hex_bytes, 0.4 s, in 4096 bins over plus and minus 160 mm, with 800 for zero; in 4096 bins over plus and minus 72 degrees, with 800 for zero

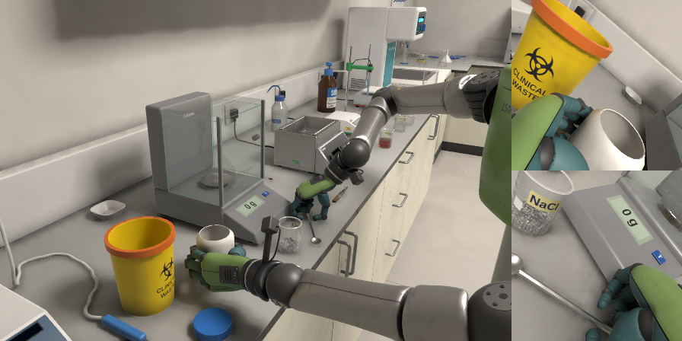R 142 551 978, -6 100 0, -100 -6 -4, 13, tips 17 27 107, 18 67 107, 7 44 74, -10 40 66, -22 40 60. L -82 483 736, -17 27 95, 98 -1 18, 71, tips 16 -6 124, 21 -92 125, 4 -91 125, -13 -90 122, -27 -86 109. Camera 1448, 0 38 92, 100 0 0

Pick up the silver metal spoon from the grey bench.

7F87FB81C8008107FFF0A7FD8457F88017D77FE8008008008008008008008008008008008008008008006987EB7F4800800800800800800800800800800800800800
